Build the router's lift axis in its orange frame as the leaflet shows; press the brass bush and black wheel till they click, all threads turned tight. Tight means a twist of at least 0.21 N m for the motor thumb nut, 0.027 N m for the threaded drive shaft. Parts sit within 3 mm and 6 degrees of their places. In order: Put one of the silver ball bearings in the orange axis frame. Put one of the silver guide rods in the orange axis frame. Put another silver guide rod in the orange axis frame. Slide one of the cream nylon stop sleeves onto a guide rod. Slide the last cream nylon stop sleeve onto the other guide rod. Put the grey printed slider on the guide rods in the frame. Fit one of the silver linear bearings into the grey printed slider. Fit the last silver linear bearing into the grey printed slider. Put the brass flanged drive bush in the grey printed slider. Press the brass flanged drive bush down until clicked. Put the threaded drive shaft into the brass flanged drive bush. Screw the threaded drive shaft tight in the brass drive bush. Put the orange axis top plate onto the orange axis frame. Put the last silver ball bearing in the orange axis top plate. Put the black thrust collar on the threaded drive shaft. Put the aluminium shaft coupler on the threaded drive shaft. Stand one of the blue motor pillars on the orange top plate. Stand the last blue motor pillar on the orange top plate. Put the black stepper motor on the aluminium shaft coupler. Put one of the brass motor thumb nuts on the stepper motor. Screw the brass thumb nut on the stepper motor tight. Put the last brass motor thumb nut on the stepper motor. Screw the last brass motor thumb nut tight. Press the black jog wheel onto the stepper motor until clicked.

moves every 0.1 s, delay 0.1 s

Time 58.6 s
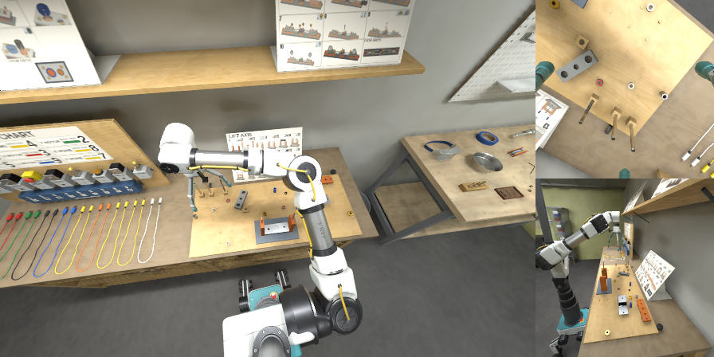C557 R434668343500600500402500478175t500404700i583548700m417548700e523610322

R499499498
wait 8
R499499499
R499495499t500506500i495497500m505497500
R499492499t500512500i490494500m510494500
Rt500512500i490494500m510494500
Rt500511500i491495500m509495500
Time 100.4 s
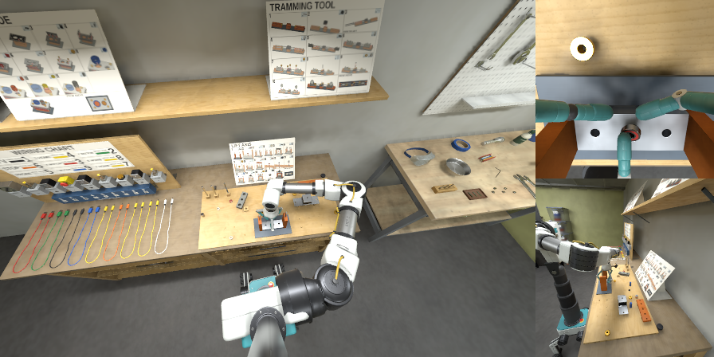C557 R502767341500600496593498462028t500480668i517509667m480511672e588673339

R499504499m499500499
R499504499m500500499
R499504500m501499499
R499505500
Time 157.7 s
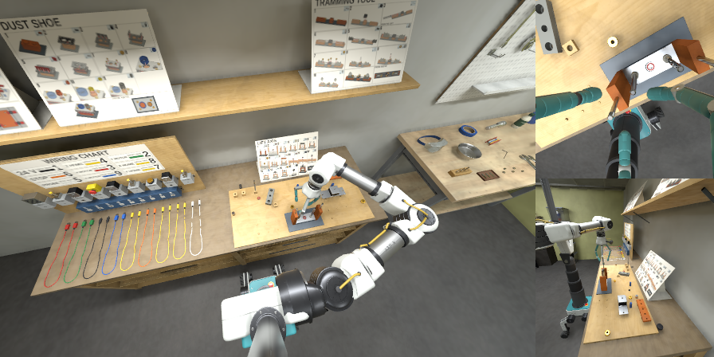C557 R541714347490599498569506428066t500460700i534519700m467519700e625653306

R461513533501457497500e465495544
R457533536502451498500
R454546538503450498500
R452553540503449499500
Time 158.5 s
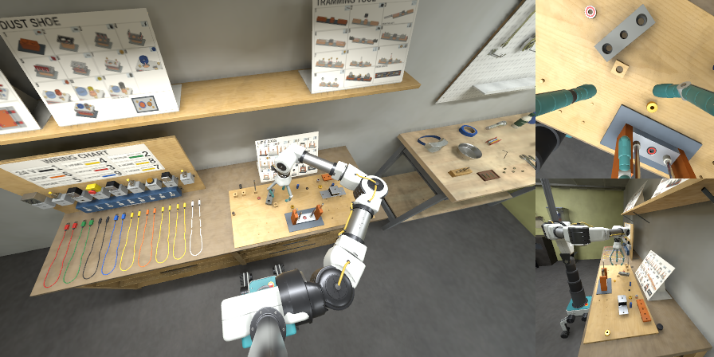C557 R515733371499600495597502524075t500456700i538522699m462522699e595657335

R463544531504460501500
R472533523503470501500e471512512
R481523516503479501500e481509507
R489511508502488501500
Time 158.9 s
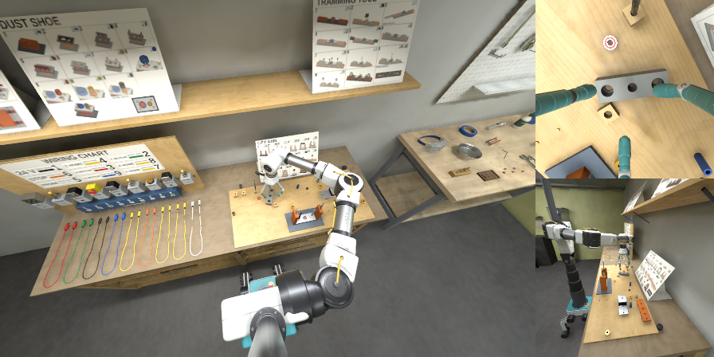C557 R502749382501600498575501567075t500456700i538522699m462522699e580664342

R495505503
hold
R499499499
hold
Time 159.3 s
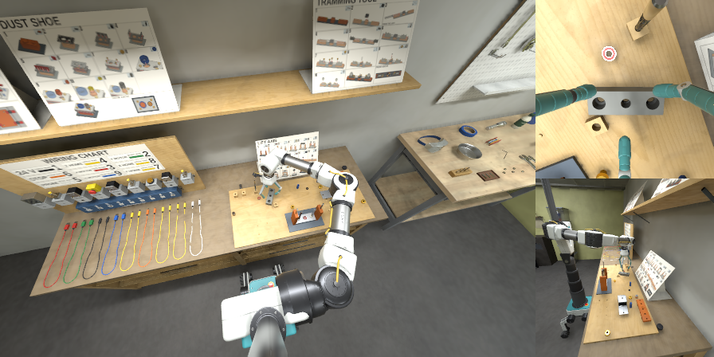C557 R499752385500600500567500574075t500456700i538522699m462522699e577665344

hold
R500508499
R500517500
R500526500
R499528500
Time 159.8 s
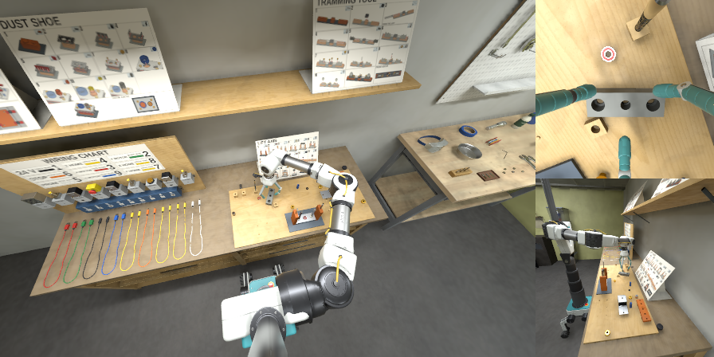C557 R499755385500600500567500574075t500456700i538522699m462522699e577666344

R499526499
R499520498
R499512498
hold
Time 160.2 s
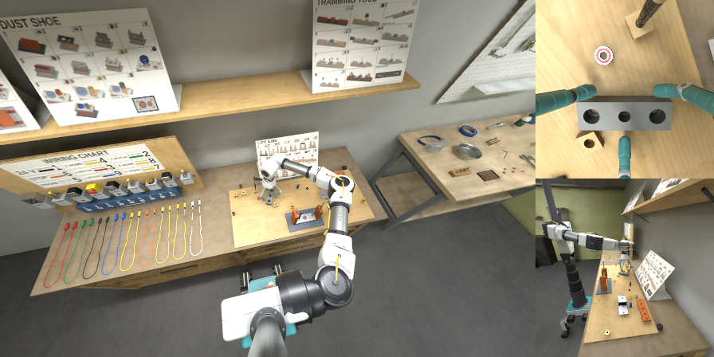C557 R499764385500600500567500574075t500456700i538522699m462522699e576670343

hold
hold
hold
Rt500506500i495497500m505497500
Rt500511500i490494500m510494500
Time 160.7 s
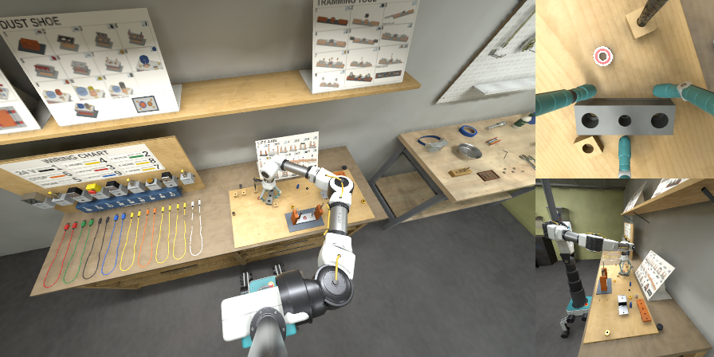C557 R499765385500600500567500574075t500456700i538522700m462522699e575671343

Rt500512500i490494500m510494500
Rt500512500i489494500m510494500
Rt500512500i489494500m499500500
Rt500503499i496498499m505497499
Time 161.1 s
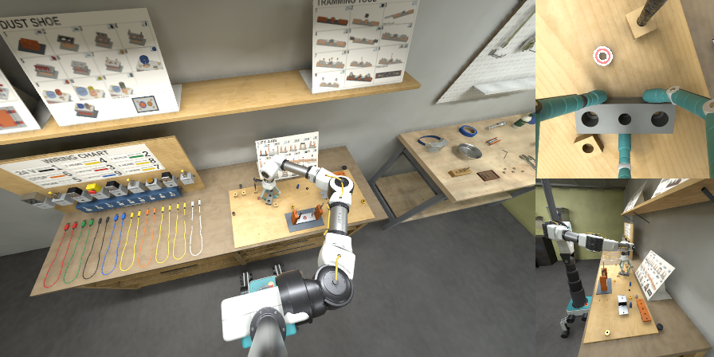C557 R499765385500600500567500574049t500471700i526514700m471516700e575671343

Rt500506497i491496496m516491495
Rt500510495i485493494m527485491
R500492499t500512496i484495495m525486492
R501481498t500513497i481497496m526484492
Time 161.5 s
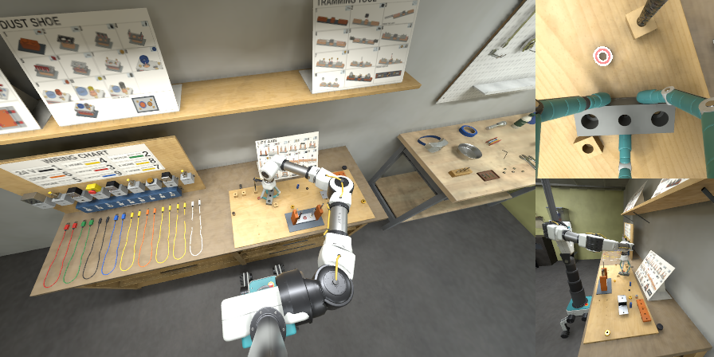C557 R499765385500600500567500574041t500475698i522508697m473517699e575671343

R508466495501504500500i482500496m522484493
R521453489500511500500i483501496m522483493
R538447483500518500500i483501496
R551447478500523500500i484501496
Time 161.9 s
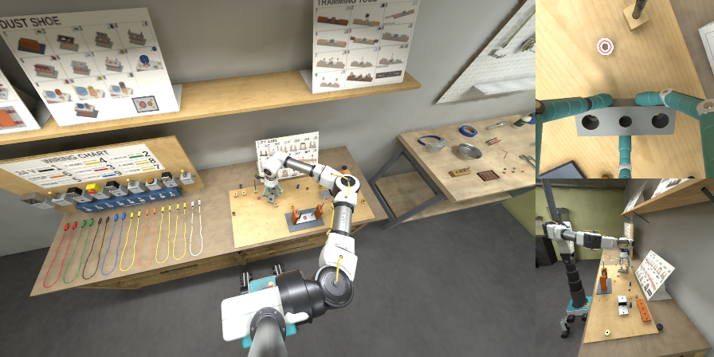C557 R504754383500600500572500569039t500477697i519510698m471517700e580667342

R559450474500527499500
R562452473499528499500t500511497i485492495m526486493
R563452472499529500500e557479459
R563453471499528500500
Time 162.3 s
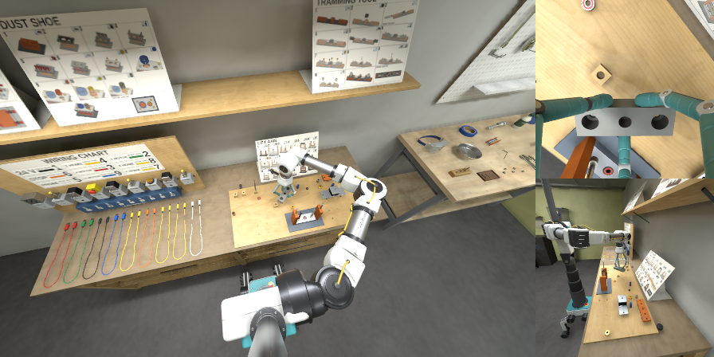C557 R523738375500600501590500544037t500479697i519507697m471517700e598659333

R560452468499528499500i487500497m524484493
R556451463499528499500
R548450456499530499500i486502497m523482493
R539450448499532499500
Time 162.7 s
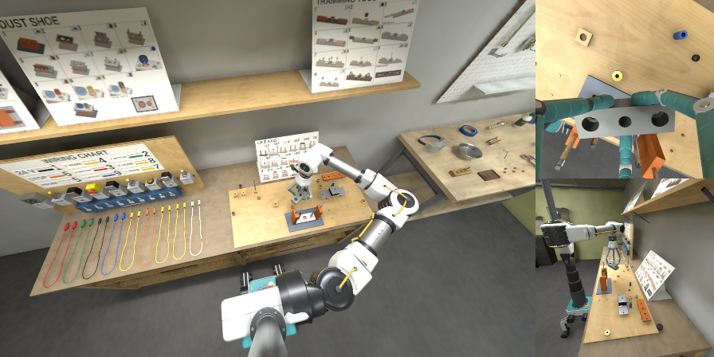C557 R543721365500600501599500513036t500479697i518505697m472518700e616653317

R529462443499532499500i486503497
R519482444499530499500
R511508453499523499500
R506530468
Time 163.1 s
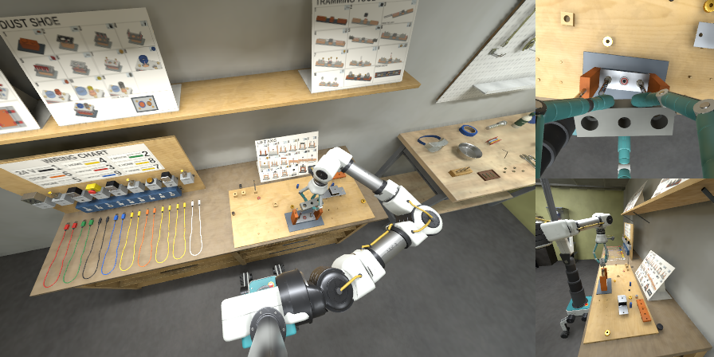C557 R553711348500600501597500477036t500480697i516506697m470517700e626652302

R502538482499506500500
R500534492i486503497m525483492
R499522496
R499511497
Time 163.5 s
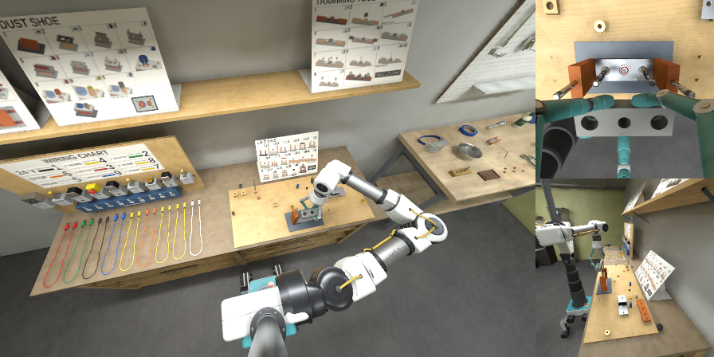C557 R555723341500600500595500469036t500480697i516507697m469516700e630655296

Ri488496496m527486492
hold
hold
R497500508498499499500e497497506
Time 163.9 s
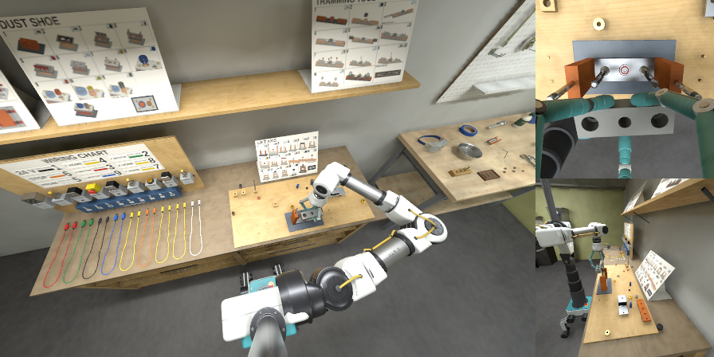C557 R555725341500600500595500469035t500480697i517505697m471518700e630656296

R496501516496499498500i486499496m524483493e492497515
R494501522495499498500e488496522
R494502521495499498500
R496500515
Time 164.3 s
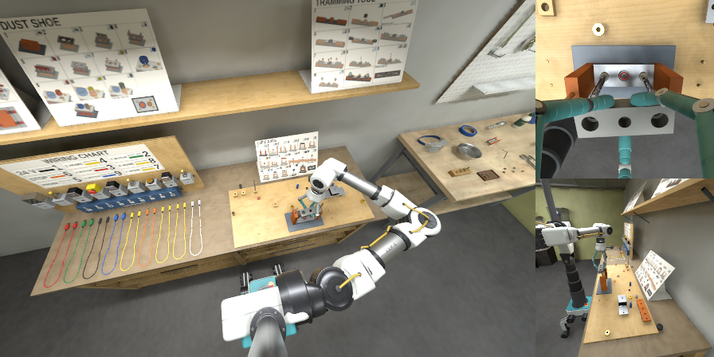C557 R554726346502600496595497470035t500480697i517505697m471517700e628656301

R497500509498499499500i486500496m524482492
R498502505
R498504502
R499506500
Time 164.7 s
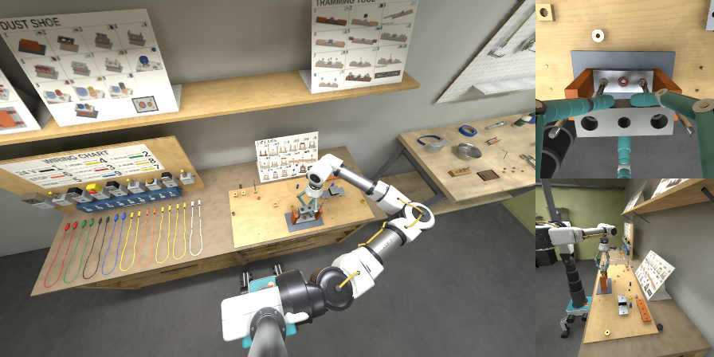C557 R553727350503600493595495471035t500479697i516505696m470517700e625655306

R499506498i487501496m524483492
R499504498
hold
hold
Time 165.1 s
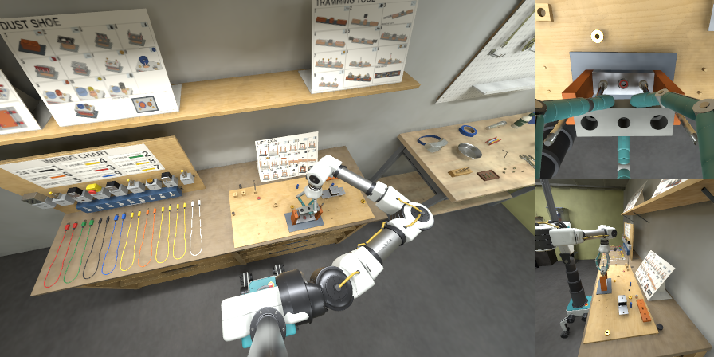C557 R553729350503600493596495471035t500479697i516505696m469516700e625656306

hold
R499508499
R499519499
R499532499i487502497m524482492
R499539498
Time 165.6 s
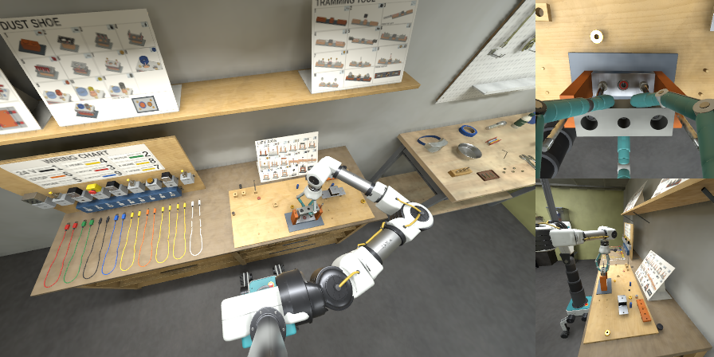C557 R553732350503600493596495471035t500479697i516505696m469516700e625657306

R499542498500501500500
R499540498i489497497m528487492
R499533499
R499524499
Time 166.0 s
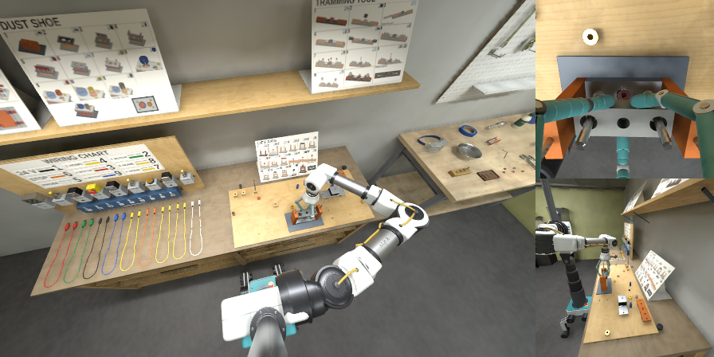C557 R553746350503600493595495470035t500480697i515506696m469516700e624660307

R499517499i487498496m524483492
R499513498
Re501498499
Ri488500497
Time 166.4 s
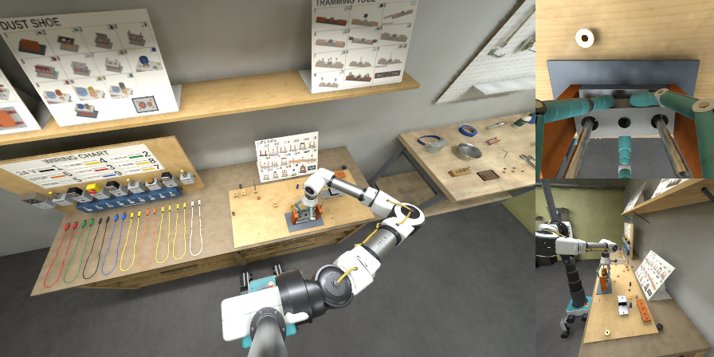C557 R553753350503600493595495470035t500480697i516504696m470517700e623662308

R499499499
hold
hold
R500499499t500507499i490500498m518487495
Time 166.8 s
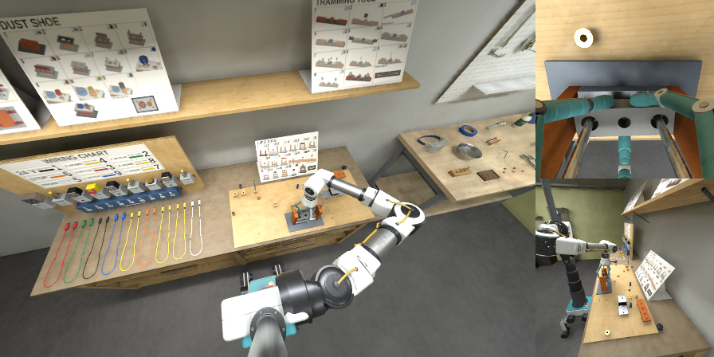C557 R553754350503600493595495470035t500480697i516504696m470517700e623661308

Rt500502500i497500500m506495499
R499498499t500499500i501500500m500501500
R499498499i501501500m499501500
Rt500498500i502501500m499501500
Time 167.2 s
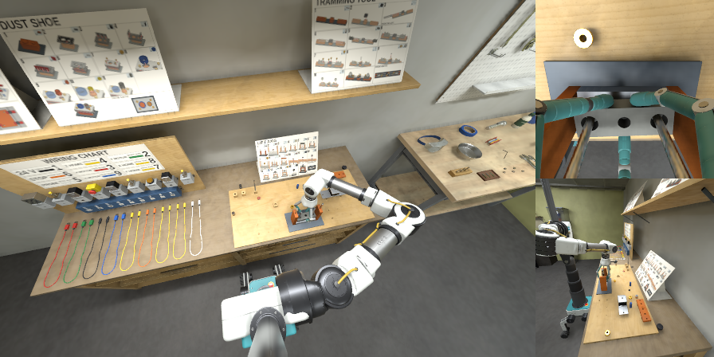C557 R553754350503600493595495470038t500478697i517504697m468518700e623661308

Rt500498500i502502500m499500500
Rt500493500i506505500m496502499
Rt500487501i513511501m493504499
Rt500488501i512511502m495503499
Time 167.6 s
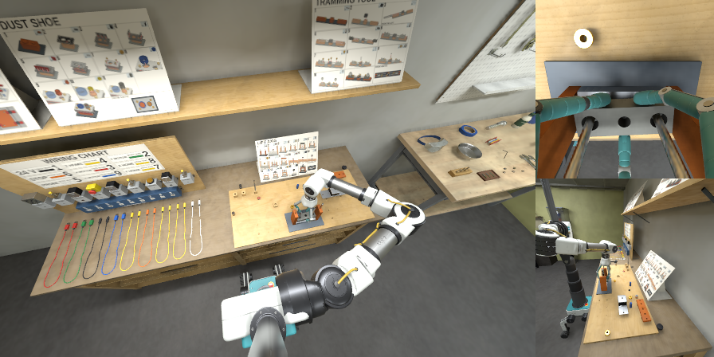C557 R553754350503600493595495470048t500472697i522508697m465520700e623661308

Rt500493502i508508502m499500500
R499497498t500497501i504504501m503498500
R499491498m504498500
R499483499m504498500
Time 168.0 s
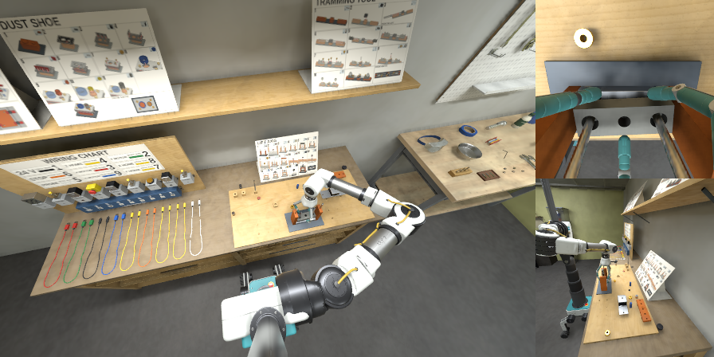C557 R553754350503600493595495470065t500462699i533519699m464521700e623661308

R499480499
R499481499
R499487498
hold
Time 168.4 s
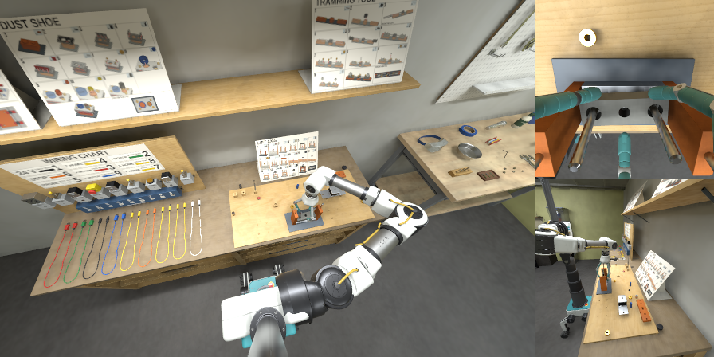C557 R553748350503600493595495470064t500462699i533519699m466519700e624660307

hold
hold
hold
R499487500t500505500i496498500m505497500
R498474503500499500500t500511500i491495500m510494500
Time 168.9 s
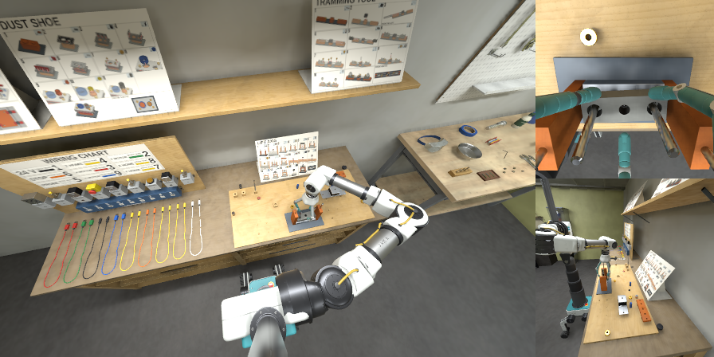C557 R553747350503600493595495470064t500462699i533519699m467519700e624660307

R496462515500497500500t500512500i490494500m511494500
R490460527500495500500t500510500i490494500m509495500
R471475534500491499500t500504499i495497499m506497498
R449492532501488498500t500501500i500500501m502499500
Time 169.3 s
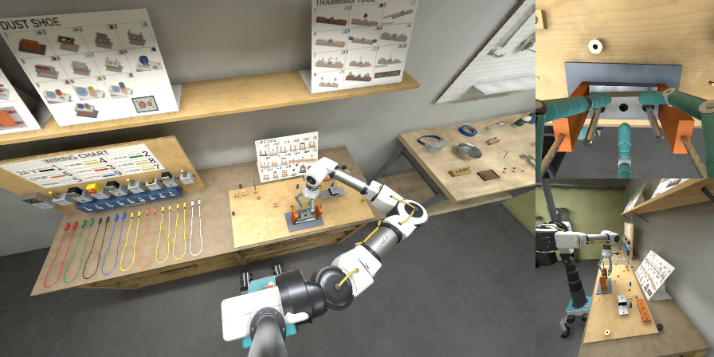C557 R551736356503600493596496473035t500476699i521512699m479512700e622658309

R430506520501487498500t500501500i499500500m502499500e449499555
R420510508502488498500t500507499i491495498m509495498e447500551
R417511497502488499500t500501500i498499500m500500501e443503547
R416511491502489499500m497502501e440504543
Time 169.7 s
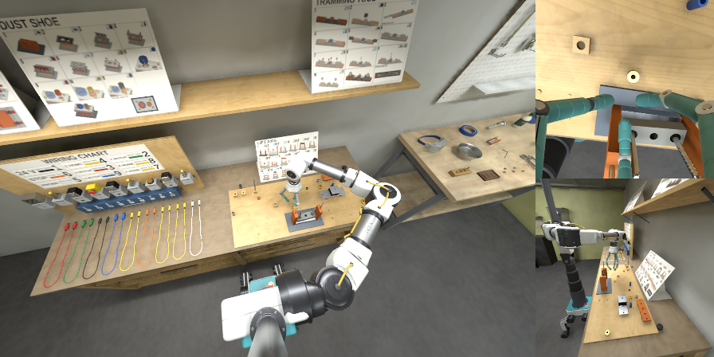C557 R529738362506600494599493487023t500481698i516509698m486508698e607657326

R417511489502488499500
R417510490502488499500
R416510490502488500500
R416511489501489500500
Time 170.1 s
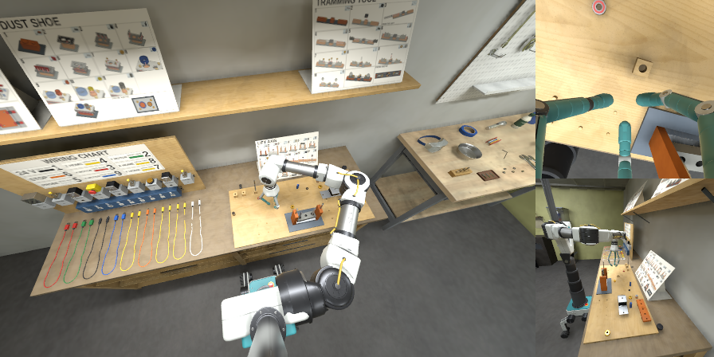C557 R502742360509600497600492501032t500478699i519511699m481511700e584658341

R416511489501489500500
R417511489502488500500
R417510490502488500500e422505509
R419511490502488500500
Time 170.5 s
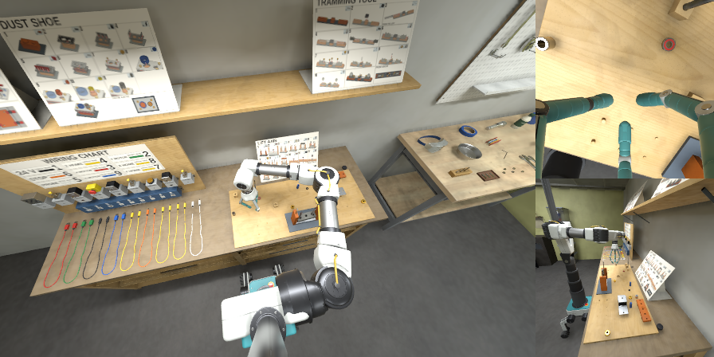C557 R474746357510600499598491515032t500478699i519511699m480512700e558662348

R426510491502490500500
R436508491502491500500
R452505493502493500500
R467503495
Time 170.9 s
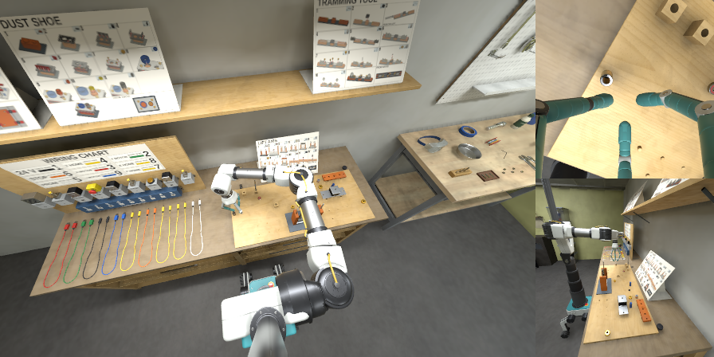C557 R451749354511599501596489526032t500478699i519511699m480512700e534663349

R482501497501497501500
hold
hold
hold
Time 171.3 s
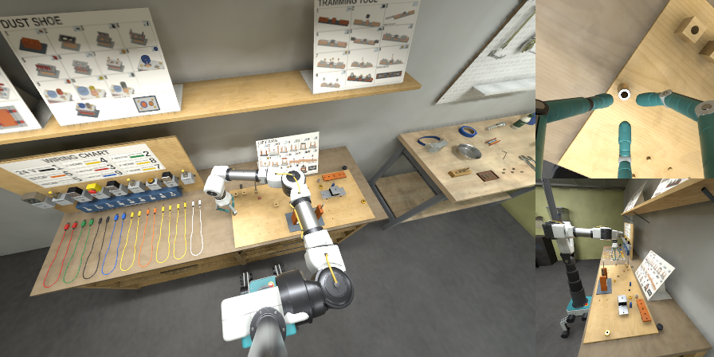C557 R445750354510599503595490529032t500478699i519511699m480512700e526664348

R499509499
R500518499
R501527500
R502529500
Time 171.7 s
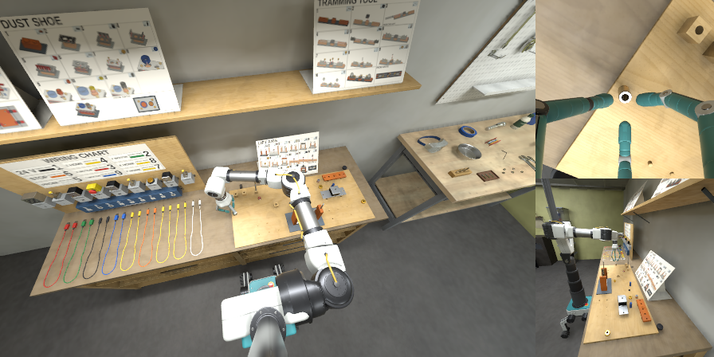C557 R445754354510599503595490529032t500478699i519511699m480512700e526665347

R502526500
R501520499
R500512499
hold
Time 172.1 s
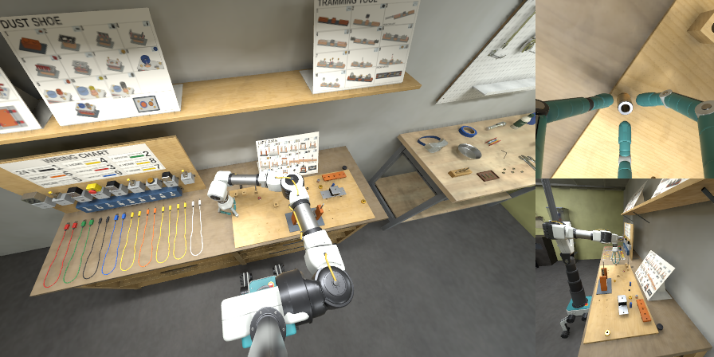C557 R446762354510599503595490529032t500478699i519511699m480512700e526670347

hold
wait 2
Rt500504500i496498500m505497500
Rt500509500
Rt500504500i496498500m505497500
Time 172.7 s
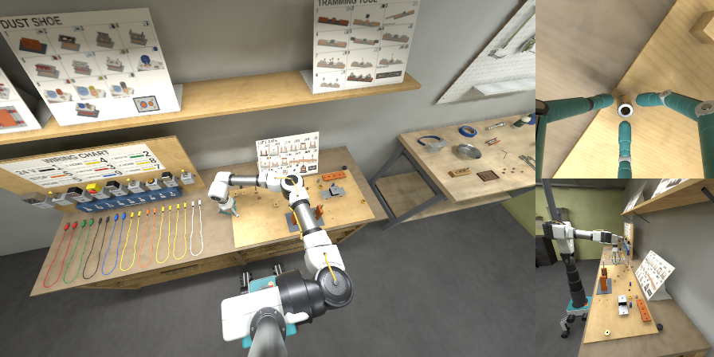C557 R446763354510599503595490529030t500479699i518511699m482511700e525671347

Rt500504500i496498500m505497500
Ri496498500
Ri497498499m503498499
Rt500507498i492495497m509495496
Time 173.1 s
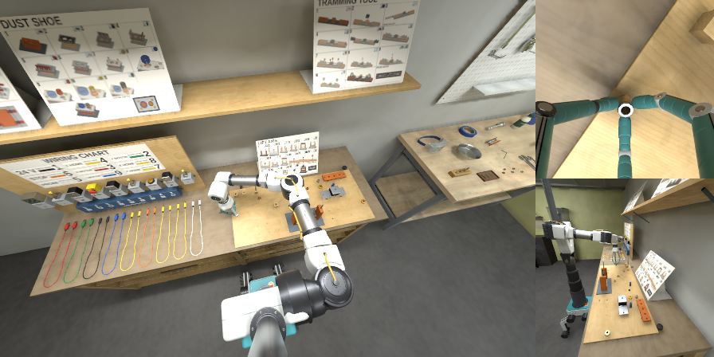C557 R446763354510599503595490529017t500486699i513508699m488507700e525671347

Rt500509497i489493496m512493495
R500493499t500509497i489494496
R501482498i488493495
R510469498m511494496
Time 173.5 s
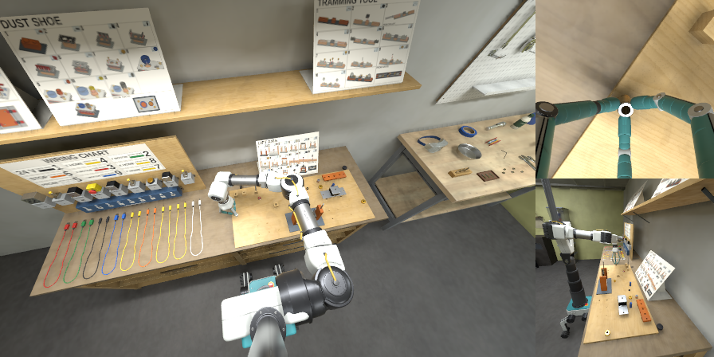C557 R446763354510599503595490529013t500487699i512507699m489506699e526671347

R524458497500501499500t500509497
R541454496m512494495
R556455495500502500500i488493495m513494495
R566459494t500510497i487492495m514494495
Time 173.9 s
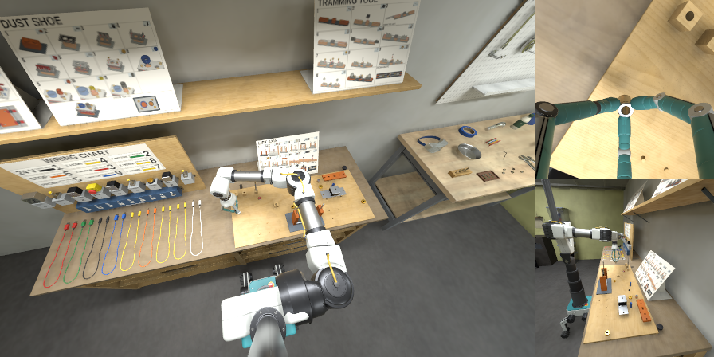C557 R453751354510599503595490529013t500487699i512507699m489506699e534664349

R570462493t500511496i485491494m515493494
R571463493499501499500
R571463493499502499500t500511496m515492494
R571463494i484490493
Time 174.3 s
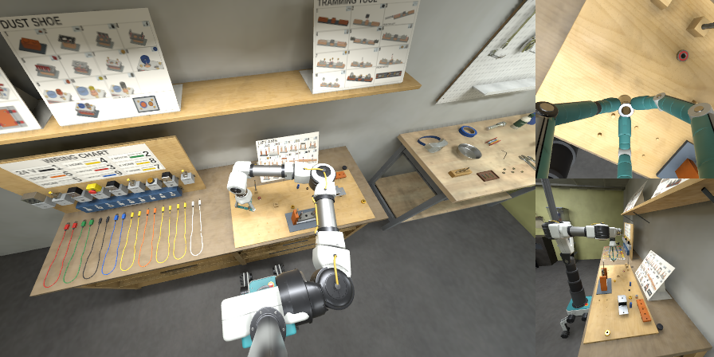C557 R475738352509600503596491527013t500488698i512507699m489506699e557657349

R570463493500502499500
R570463493e569482473
R570463493499502498500e567483469
R570463493e567486464
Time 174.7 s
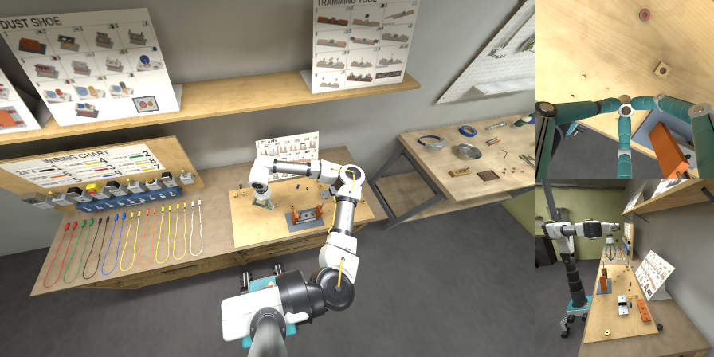C557 R499725350509600503596491525013t500488698i512507699m489506699e581650342

R570462494499502499500e565490459
R570463493m516493494e564493454
R571463493500502499500
R570464493
